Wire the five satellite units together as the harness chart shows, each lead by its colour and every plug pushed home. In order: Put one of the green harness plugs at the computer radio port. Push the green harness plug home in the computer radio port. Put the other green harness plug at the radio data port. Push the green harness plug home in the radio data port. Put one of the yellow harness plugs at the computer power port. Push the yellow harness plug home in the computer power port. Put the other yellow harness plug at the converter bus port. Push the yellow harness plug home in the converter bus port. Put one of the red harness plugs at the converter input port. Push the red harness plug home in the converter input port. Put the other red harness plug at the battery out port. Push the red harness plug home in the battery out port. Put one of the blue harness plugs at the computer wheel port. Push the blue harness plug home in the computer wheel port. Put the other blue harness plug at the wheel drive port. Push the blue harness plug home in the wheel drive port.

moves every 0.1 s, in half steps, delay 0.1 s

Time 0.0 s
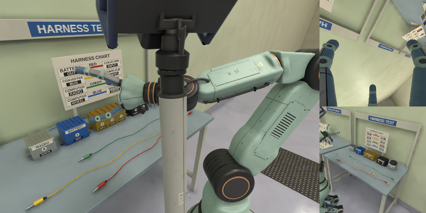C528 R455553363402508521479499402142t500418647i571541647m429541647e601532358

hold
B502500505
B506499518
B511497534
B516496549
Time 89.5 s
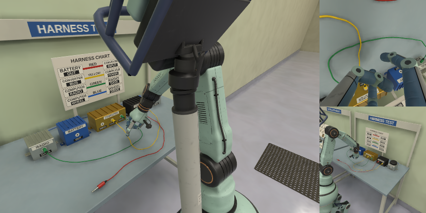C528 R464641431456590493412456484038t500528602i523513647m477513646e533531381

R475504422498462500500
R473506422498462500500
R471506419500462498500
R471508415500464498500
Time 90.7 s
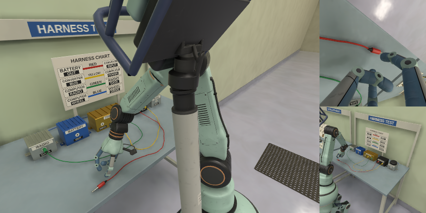C528 R446649375472590466443456430038t500528602i523513647m477513646e525532378

R499504492500500500500
hold
hold
R494520497
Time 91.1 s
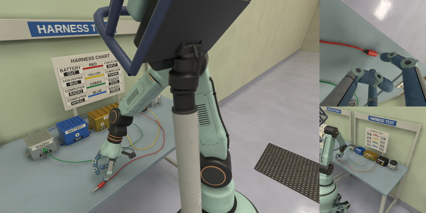C528 R446650373472590466443456430038t500528602i523513647m477513646e523533378

R489538495
R490542497
R496538498
R500532498
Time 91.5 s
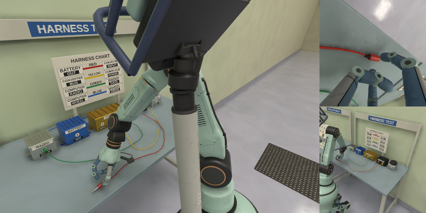C528 R444658372473590466443456430038t500528602i523513647m477513646e518535379

R500522500
R500512500
R500504500
hold
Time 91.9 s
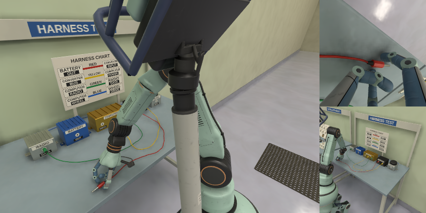C528 R444662372472590466443456430038t500528602i523513647m477513646e514537381

hold
Ri490495501m510495501
Ri480489490m520489490
Ri480489490m520489490
Ri495497500m519489488
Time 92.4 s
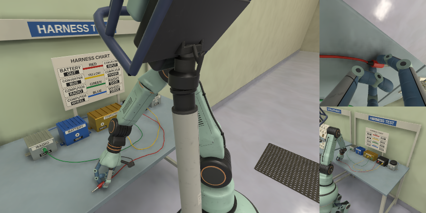C528 R444662372472590466443456430023t500528602i513507644m487506644e514537381

Ri483493491m520493487
Ri480492487m521496487
Rm523500486
Ri480494487m524502486
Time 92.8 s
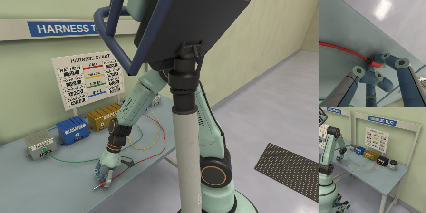C528 R444662372472590466443456430020t500528602i515502644m489500641e514537381

Rt500500499i480497489
Rm523500486
Rt500500499m522498486
hold
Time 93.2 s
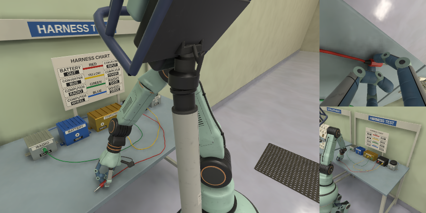C528 R444662372472590466443456430020t500528601i516501643m491502641e514537381

R498496500
R496474504500504500500
R493452513500508500500
R489446527498518500500
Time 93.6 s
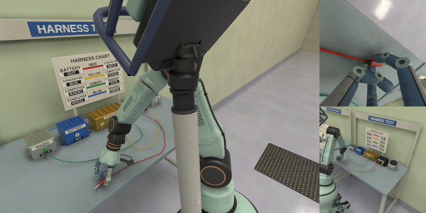C528 R443658373472590467442456431020t500528601i516501643m491502641e516536380

R482454540498530500500
R477468545500534500500
R476480543500536500500
R478486543500536502500
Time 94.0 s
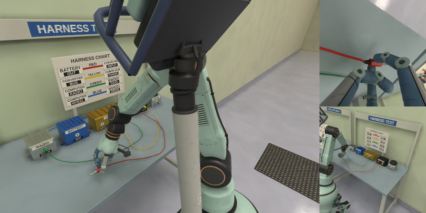C528 R439649382465590473428456446020t500528601i516501643m491502641e522533379

R480488540500536502500
R482492536500534502500
R482494536500534500500
R482494536500536500500
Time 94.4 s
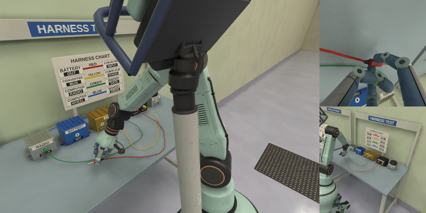C528 R435647391458589484417455467020t500528601i516501643m491502641e523533379

R482494534500536502500
R481496532500536502500
R481496532502536500500
R479496532502536500500
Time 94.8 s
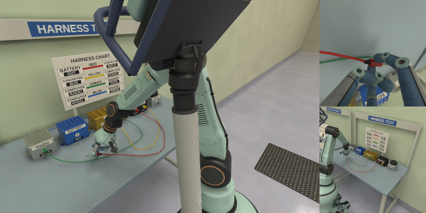C528 R430646399455589495411455491020t500528601i516501643m491502641e522533379

R479496532500536502500
R479498532500536502500
R480498534500534500500
R478496535500536500500
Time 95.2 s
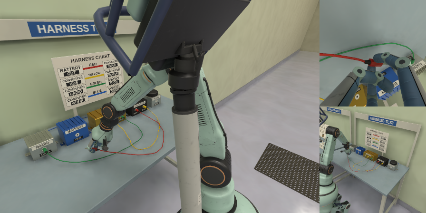C528 R426645407455589508412454515020t500528601i516501643m491502641e519534380

R478498537500536502500
R478498537500536502500
R476498539500536500500
R472498541500536500500
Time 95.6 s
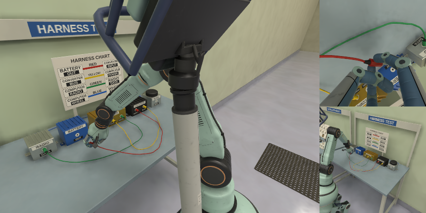C528 R421645415459589520420454538020t500528601i516501643m491502641e515537381

R471498543500536502500
R467498548500536502500
R465498550500532502500
R467500548500524500500
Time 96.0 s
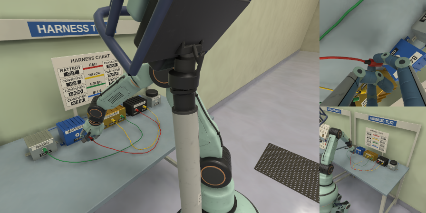C528 R414644425465589529433454558020t500528601i516501643m491502641e508541384

R474500541500514500500
R484500524
R495498507502502502500
hold
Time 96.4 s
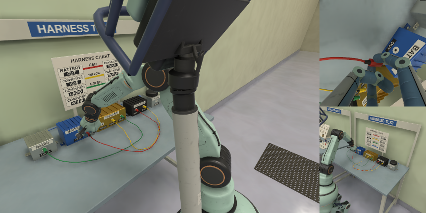C528 R410644433468589533438454564020t500528601i516501643m491502641e502545386

hold
R485522490500502498500
R468542483
R455542493498502500500
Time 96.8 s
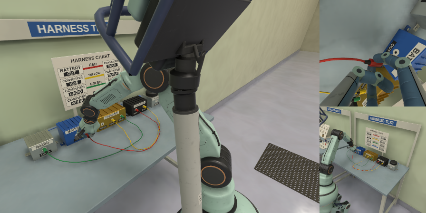C528 R408647431468589533439454564020t500528601i516501643m491502641e500546386

R454530507498502500500
R465516514
R477506515
R485500514
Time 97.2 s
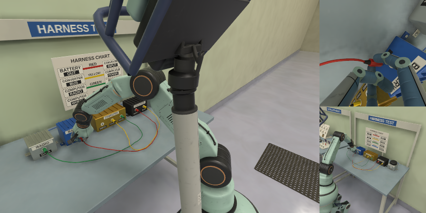C528 R399653432469589533439455565020t500528601i516501643m491502641e491554388

R487498513
R485500514
R484500516
R484500518
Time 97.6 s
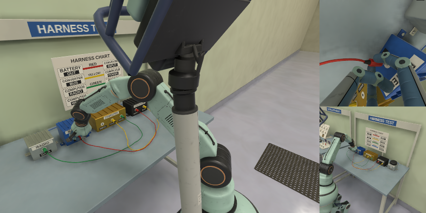C528 R396653436469589533439455565020t500528601i516501643m491502641e489556390

R484500516
R487498513
hold
R496500502
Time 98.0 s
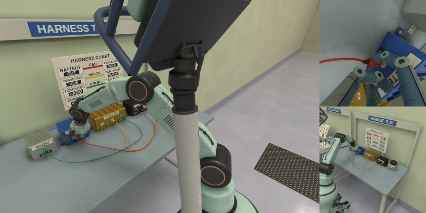C528 R394653438469589533439455565020t500528601i516498642m491500640e487559391

hold
Ri498503497m501503499
Ri509505498m491505498
Rt500500501m491506499
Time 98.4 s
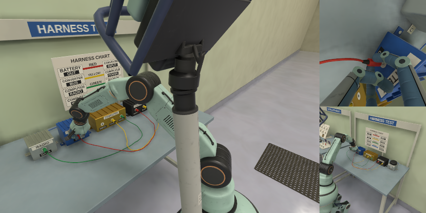C528 R393653438469589533439455565021t500528601i517499641m490500639e487559391

Ri509506497m491506498
Ri509509502m486510504
Ri502509505m492508506
Ri496506505m499504505
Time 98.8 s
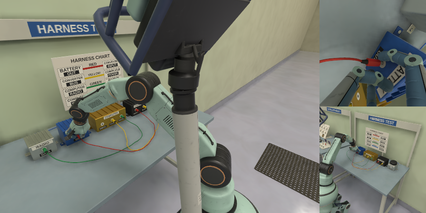C528 R393653438469589533439455565038t500528602i527507640m477509640e487559391

Rt500500499i495503504m502502504
Ri497501503m502501503
Ri499501502
hold
Rt500500501
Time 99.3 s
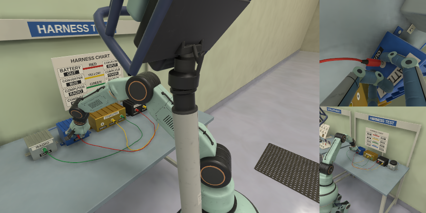C528 R393653438469589533439455565038t500528601i523513646m477513646e487559391

hold
R502500498
R511500489500498498500
R520502480498496498500
R523502475498494498500
R521500476498494498500
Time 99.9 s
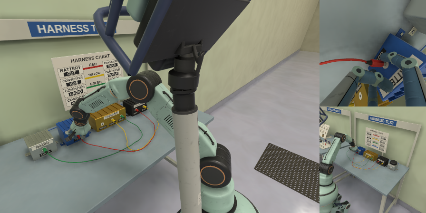C528 R395653436469590532438456565038t500528602i523513646m477513646e488557390

R512500485
hold
hold
hold
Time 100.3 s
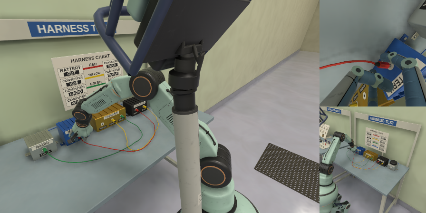C528 R398653432469590530436456563038t500528602i523513646m477513646e491555389

Ri491495500m509495500
Ri491495501m509495501
Ri490495501m509495501
Ri488494499m511494499
